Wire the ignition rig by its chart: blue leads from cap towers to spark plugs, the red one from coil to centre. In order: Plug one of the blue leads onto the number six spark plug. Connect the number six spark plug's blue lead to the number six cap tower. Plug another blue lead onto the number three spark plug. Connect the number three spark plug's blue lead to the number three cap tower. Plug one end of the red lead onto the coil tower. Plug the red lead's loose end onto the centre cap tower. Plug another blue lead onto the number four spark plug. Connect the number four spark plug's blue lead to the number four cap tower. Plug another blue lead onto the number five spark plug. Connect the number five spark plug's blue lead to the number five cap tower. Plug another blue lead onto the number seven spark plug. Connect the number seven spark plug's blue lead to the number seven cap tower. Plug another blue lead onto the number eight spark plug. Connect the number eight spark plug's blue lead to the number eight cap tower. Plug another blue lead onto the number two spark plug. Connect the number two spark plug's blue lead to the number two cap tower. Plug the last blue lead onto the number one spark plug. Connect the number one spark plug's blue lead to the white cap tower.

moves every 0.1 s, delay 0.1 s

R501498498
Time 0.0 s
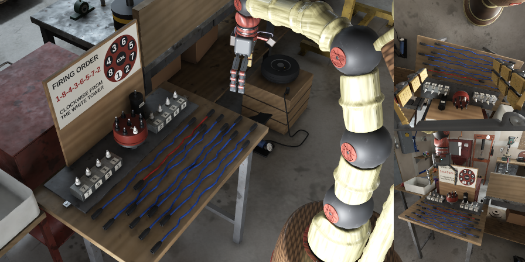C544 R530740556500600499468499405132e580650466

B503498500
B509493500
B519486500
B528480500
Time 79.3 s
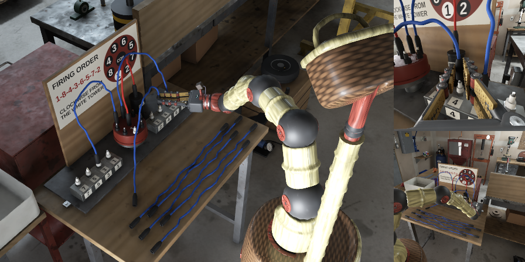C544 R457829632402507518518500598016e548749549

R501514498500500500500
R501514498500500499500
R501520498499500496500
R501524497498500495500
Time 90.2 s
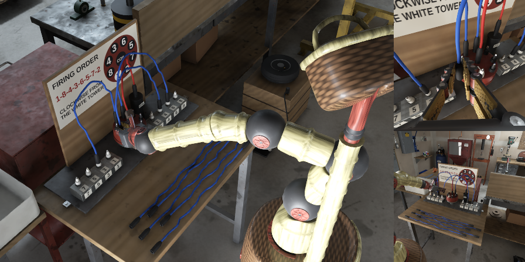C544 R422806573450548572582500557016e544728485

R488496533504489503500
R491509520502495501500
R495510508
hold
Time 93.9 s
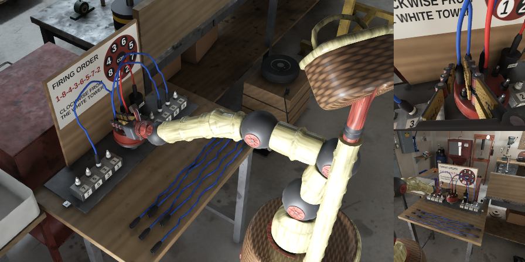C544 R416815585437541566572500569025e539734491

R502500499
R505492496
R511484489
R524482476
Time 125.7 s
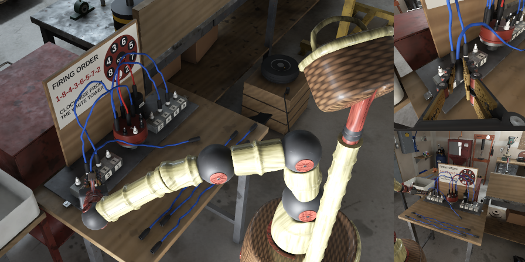C544 R396822523472531591596502529016e504747466

R468503515519489506500
R483511514510494504500
R495509509
R500503504501498500500
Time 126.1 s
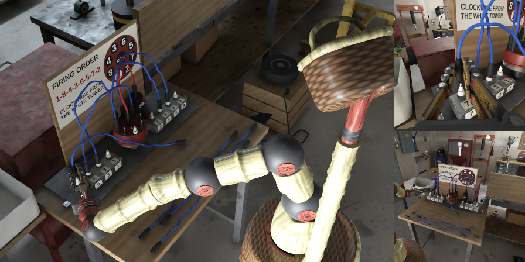C544 R384824528459507591591500541016e498758468

hold
hold
hold
hold
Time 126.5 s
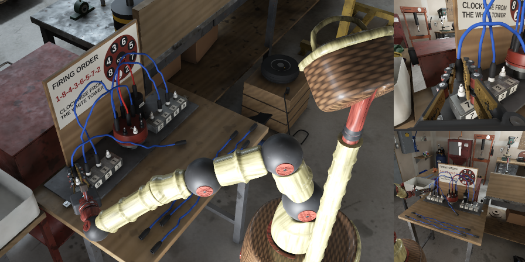C544 R384825529458507590591500542016e499758468

R502505502
R503511503499500499500
R503515503
R502514501
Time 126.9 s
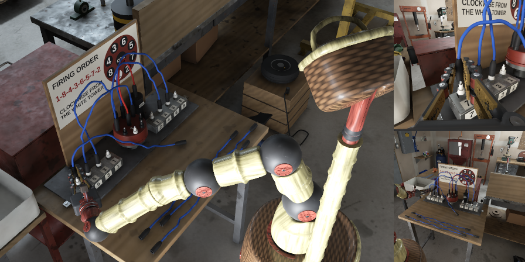C544 R384828529458508590591499542016e498760469

R502515500
R502515500499500500500
R503519501498500499500
R504522501496500497500
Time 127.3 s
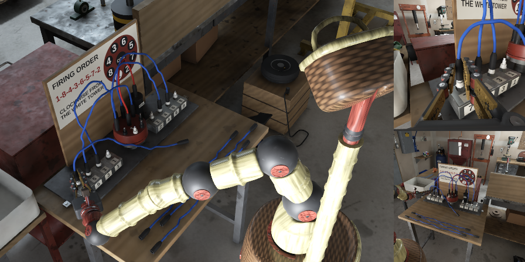C544 R384832529458507591591500542016e496763469

R505528501495500496500
R506531501494500496500
R506529501
R506528501
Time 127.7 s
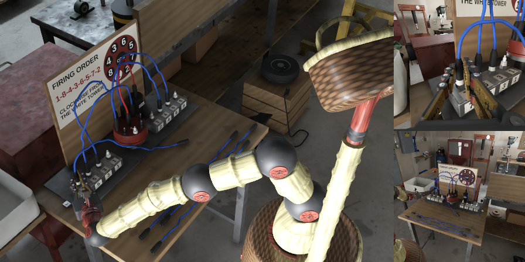C544 R384834529459508591591501541016e495765469

R505521501496499496500
R504513501497499496500
R503504501498500497500
R502497501499500498500
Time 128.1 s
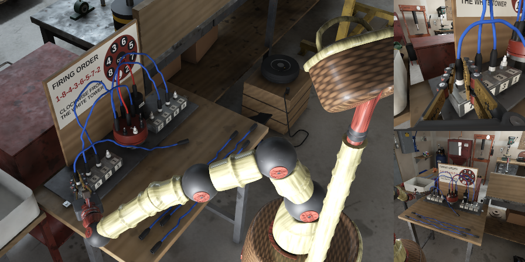C544 R384834529458508591591500542016e495764469

R502495501500500499500
hold
hold
R502495501500500501510
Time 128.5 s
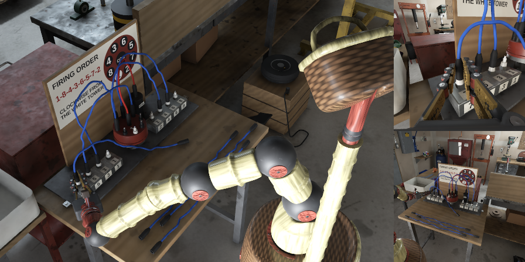C544 R384834529459508591591499542016e496762468

R502495501500500501508
Re502507500
R502495501500500500500
hold
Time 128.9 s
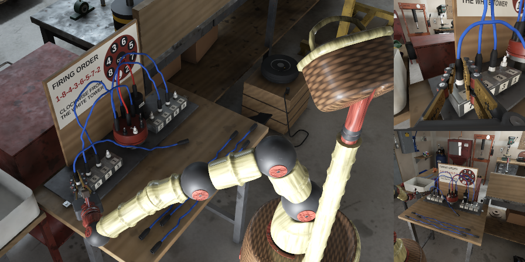C544 R384834529458508591591499542017e497763468

hold
R502500499
R504496492
R510490484499500501500e506497492
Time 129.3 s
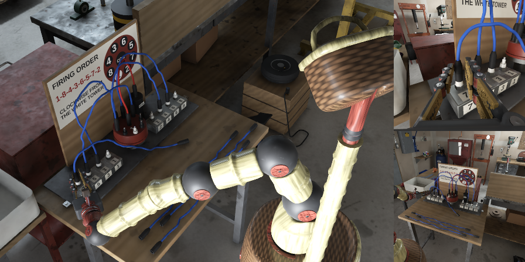C544 R385833529458508591591499542024e497762468

R520482479496503505500e513490490
R528479482491507509500
R531485499485513517500
R533497518480517523500
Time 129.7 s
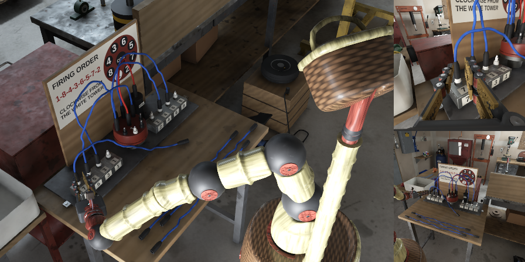C544 R392826522463512592593510536024e504755465

R532505529479521527500
R532504531479523528500
R533504529481524528500
R533503528482525529500
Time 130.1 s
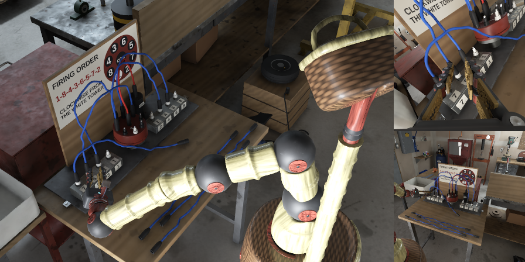C544 R405828532482528594587550501024e507752469

R532503527484526529500
R531502527485527528500
R531503527487528527500
R530502527488529527500
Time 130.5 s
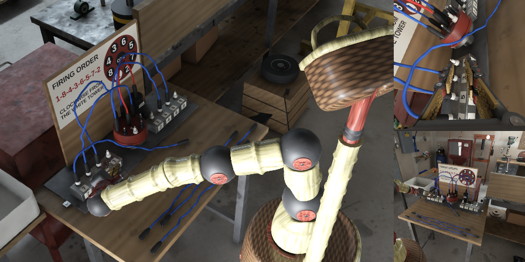C544 R419830544503547588548577457024e510749475

R530503526489530527500
R530503525490530527500
R530503525491531526500
R529503524492532525500
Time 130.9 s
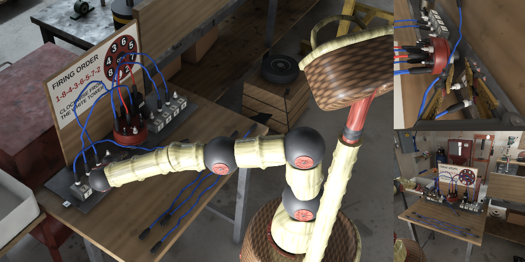C544 R431832554518563576495578437024e514747482

R528502524493533524500
R528502524494533524500
R529502524495534523500
R528502524495535522500
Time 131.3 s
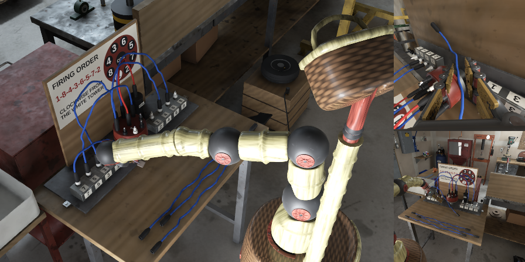C544 R440834562525575562448564444024e518746490

R528503523495536521500
R527503523496536520500
R527502523497536519500
R527502523497537518500
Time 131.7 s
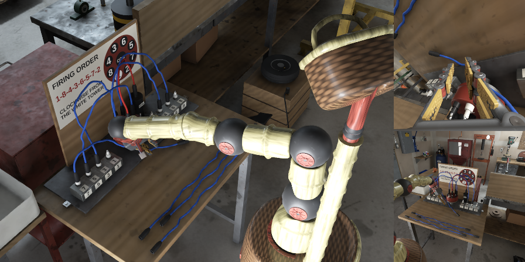C544 R451835572528586543411541477024e522744498

R526501523497537518500
R526502522497538517500
R526502521498538516500
R526502521497538515500
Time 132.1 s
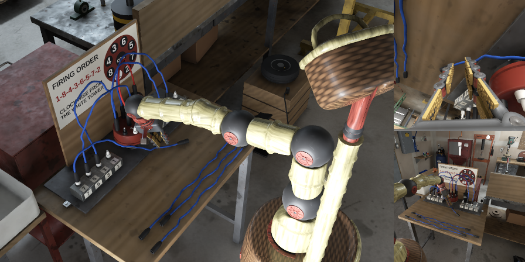C544 R462837582523594523407515533024e527743505

R526502521497539514500
R525501522497539513500
R524502521497537512500
R522501519497535511500
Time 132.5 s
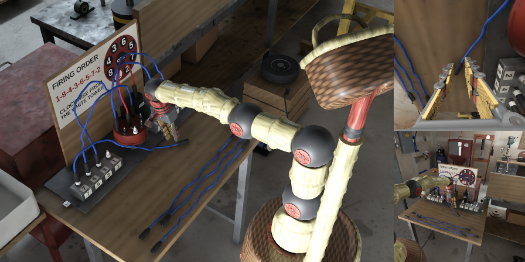C544 R472838591514599508436502577024e533743512

R518501514498528509500
R513499509498519506500
R507499503499509503500
hold
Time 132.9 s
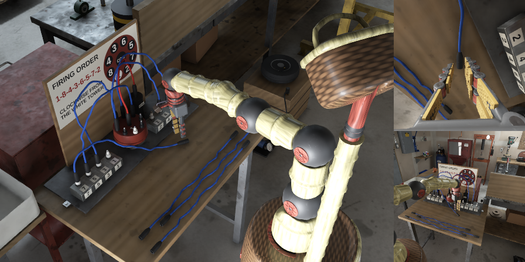C544 R477839596506600502461500592024e537743515

hold
hold
hold
hold
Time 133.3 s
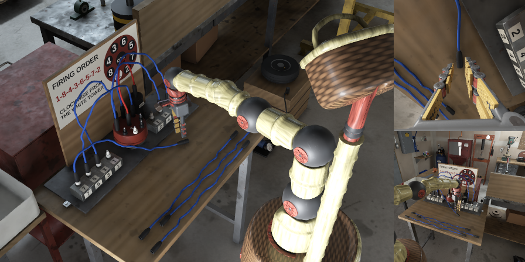C544 R477839596506600502461500592024e537743515

hold
R500497498
hold
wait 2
R500507498
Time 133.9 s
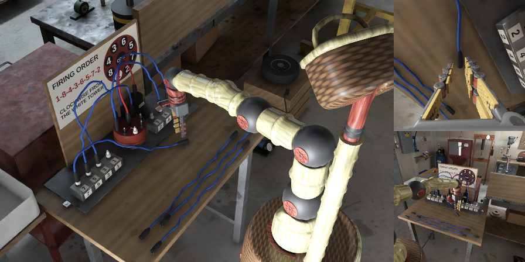C544 R477839595506600502461500592024e537742515

R500516498
R500525498
R500527499
R501525499
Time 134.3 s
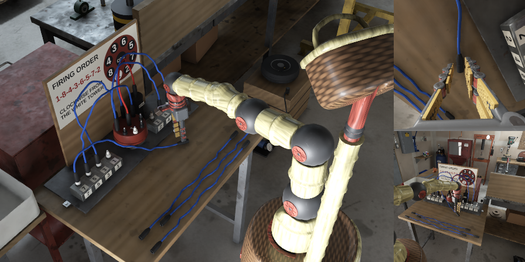C544 R477848595506600502461501592024e536746516

R501519499
R501509499501500500500
hold
hold
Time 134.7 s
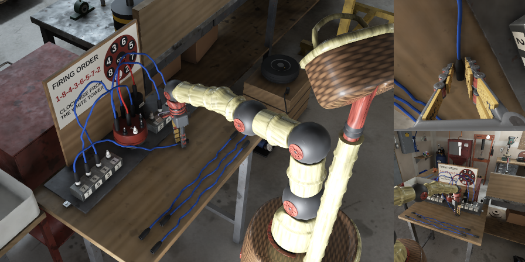C544 R477854595507600503461500592024e535748517

R501498499500500500476
R501498499
hold
hold
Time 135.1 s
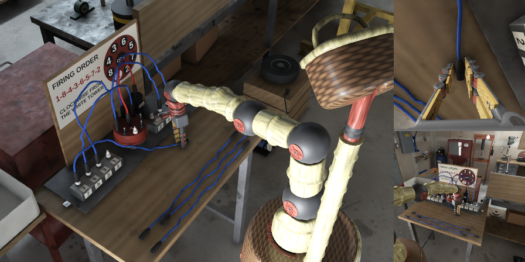C544 R477854595507600502461500592023e535748517

hold
hold
hold
hold
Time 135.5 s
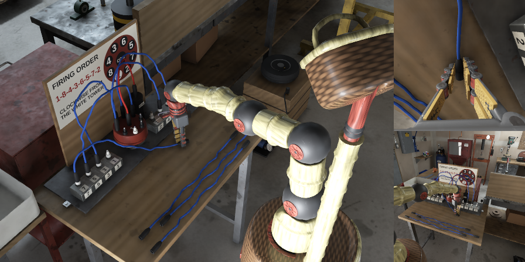C544 R477854595507600502461500592017e535748517

hold
hold
R501496499
R500487499500500501500
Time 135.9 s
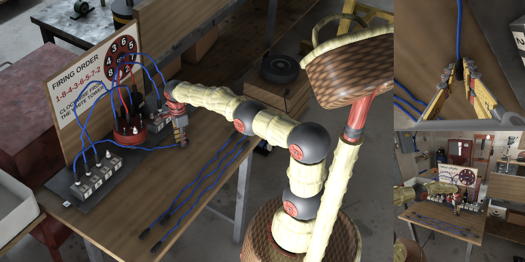C544 R477853595507600502461500592016e535748517

R499476498498500503500
R492465498493503512500
R485460498486506521500
R478460500482508531500
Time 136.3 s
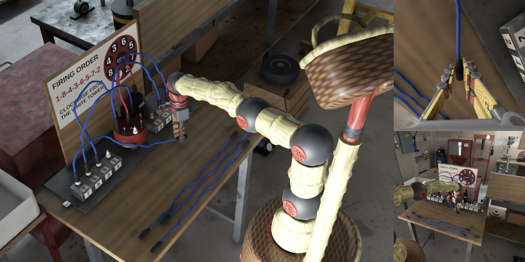C544 R473840595487599491465504594016e539743518

R475463501481508536500
R473465501483508540500
R473464501486509541500
R473463500489511541500
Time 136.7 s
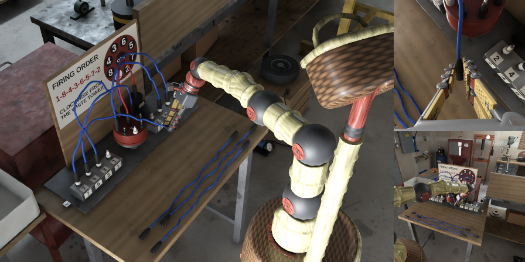C544 R462826596437574476473508596016e548743522

R473462501492513541500
R472460502495516541500
R471461502498519539500
R470464503502522535500
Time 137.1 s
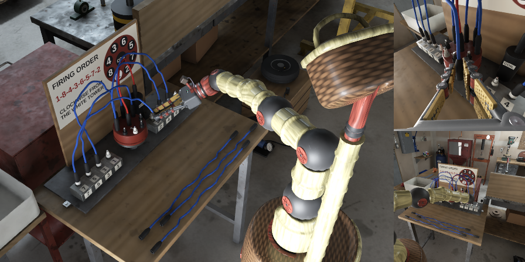C544 R451813597407535488489505599016e554744518

R470472504504522530500
R474490504503516519500
R480507503502508509500
R489509502
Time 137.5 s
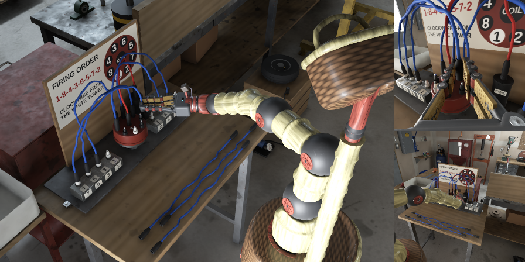C544 R440809599401507511511500599016e550743515

R497504499500501501500
hold
hold
hold
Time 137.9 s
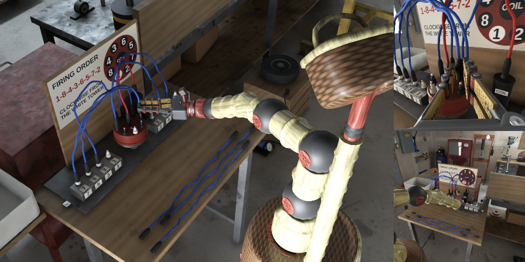C544 R440809599401507511511500599016e550744515

R500506502500500499500
R500513504500500498500
R500517502
R501517500500500499500
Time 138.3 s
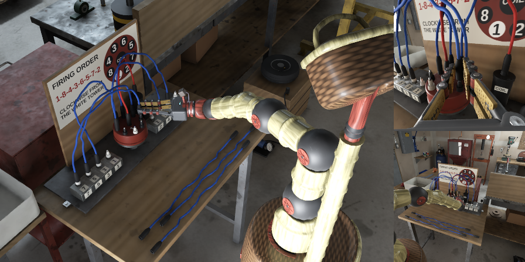C544 R440814600401509511511500599016e549746518

R502518497500500498500
R502524498499501496500
R502528497499501494500
R503533497498501493500
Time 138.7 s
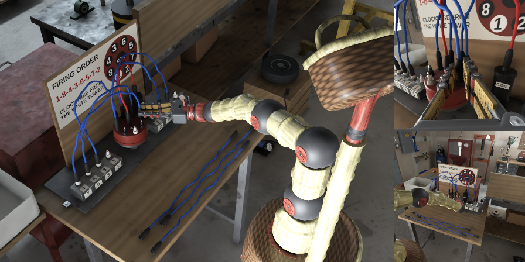C544 R440816600401508511511499599016e548748519

R503533496498501492500
R503531497
R503520497498500495500
R502511498498500497500
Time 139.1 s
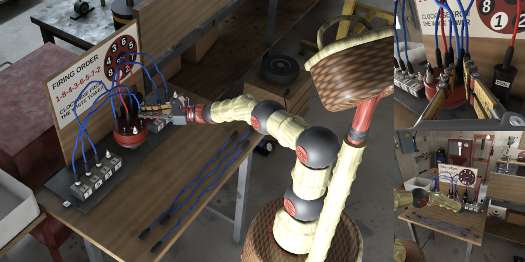C544 R440818600401508511511499599016e547749520

R502503499498500498500
R501496500499500499500
R501494500499500500500
hold
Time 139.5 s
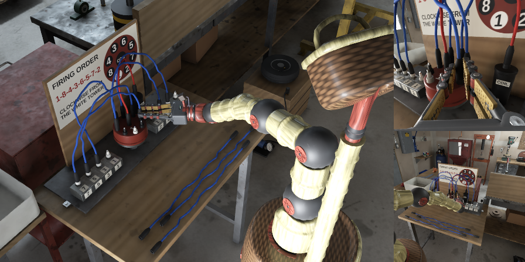C544 R440818600401509511511500599016e548747519

hold
R501494500500500500510
R501494500500500500508
hold
hold
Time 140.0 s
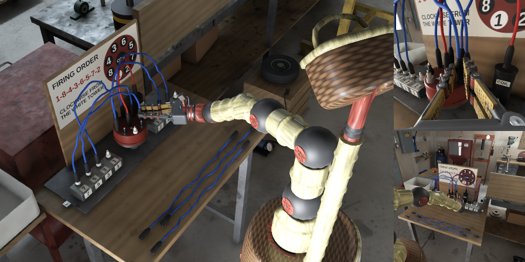C544 R440818600401509511511500599016e548747519

hold
hold
R502497498
R509495497
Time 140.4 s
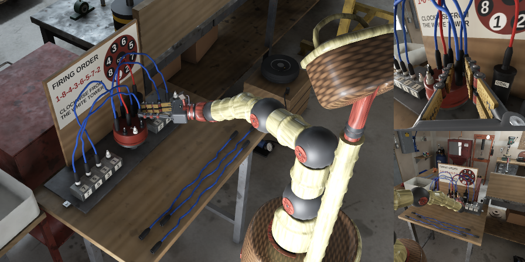C544 R440817600401509511511500599024e548747519

R520491496
R537486495
R550483494501499499500
R559489495503495493500
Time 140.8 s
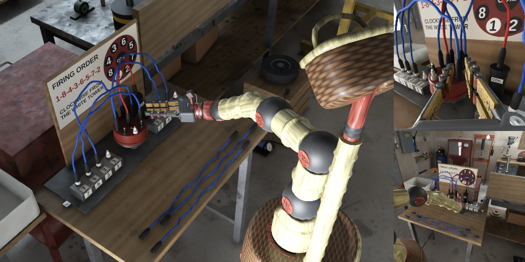C544 R453813599401509511511500599024e555741515

R561498497505491487500
R558509501507486479500
R554518502509483473500
R551521504512482470500
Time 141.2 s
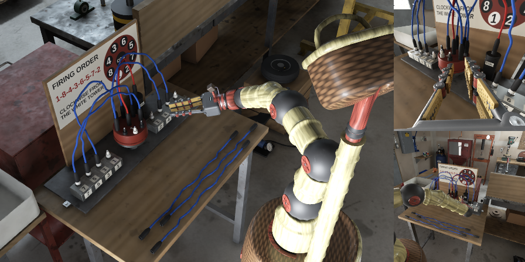C544 R479816599408539495490489599024e562733516

R550521503513483468500
R549519503514483467500
R549518504515483467500
R549519505515483467500
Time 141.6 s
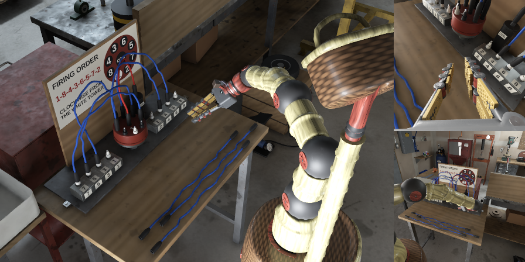C544 R498825600435575487460481590024e564727517

R549519505515484467500
R548518505516483467500
R548517505515482467500
R547516505514482469500
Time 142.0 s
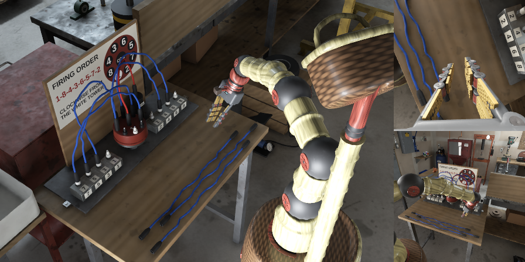C544 R515832602471595493437486576024e561722515

R543515505513483472500
R534511504510486478500
R524506503507490485500
R513503501504495491500
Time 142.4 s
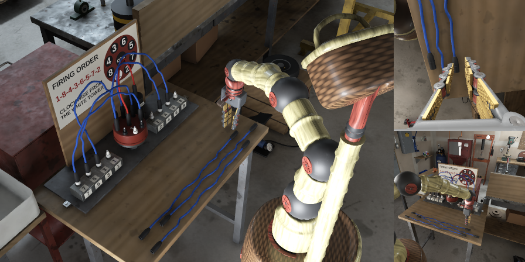C544 R529837604501600504421499561024e559722512

R505501500502498496500
hold
hold
R501507498
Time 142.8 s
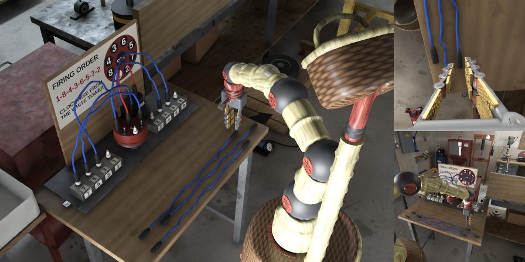C544 R530838604504600505420500559024e559722512

R501516498500499500500
R502526498
R501528500501498500500
R502526499
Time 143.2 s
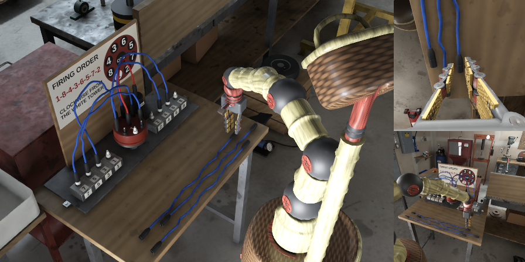C544 R530848604504600505419501558024e558725515

R501519499
R501509500
hold
hold
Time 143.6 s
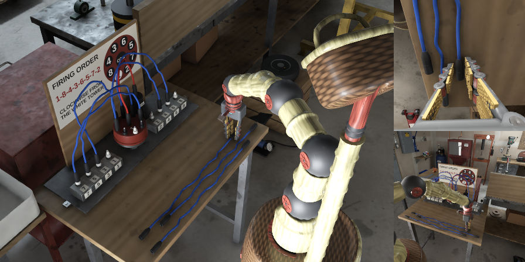C544 R531853604504600506418500558024e557727517

hold
R501498499500500500476
hold
hold
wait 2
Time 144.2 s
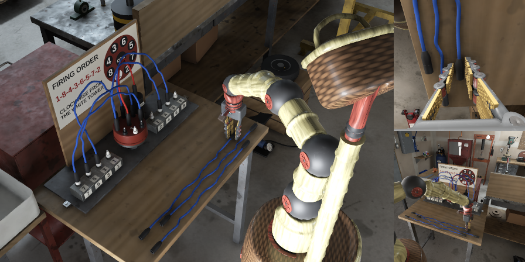C544 R531853604504600506418500558020e557727517

hold
hold
hold
hold
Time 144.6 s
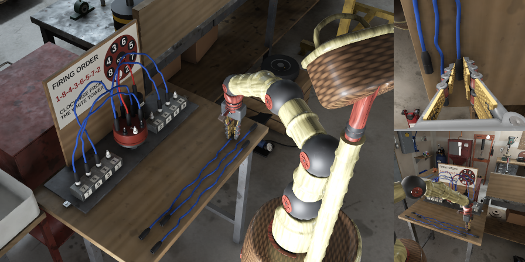C544 R531853604504600506418500558017e557727517

hold
R500493499
R500485499500501501500
R494475504499505505500
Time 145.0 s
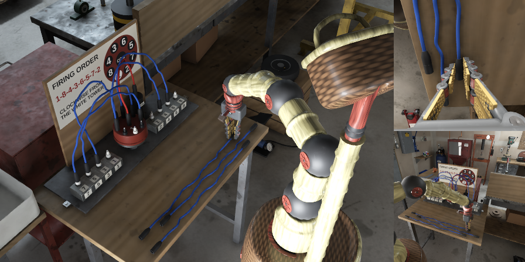C544 R531852605504600506418500558016e558726516

R486470511496512512500
R477470520494518518500
R470477526492521524500
R467482528492522527500
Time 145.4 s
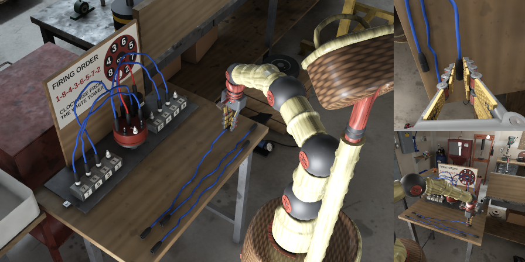C544 R524841610488599501431491572016e559725521

R466483528491522529500
R466481528491522530500
R465481529491521531500
R465481530491519532500
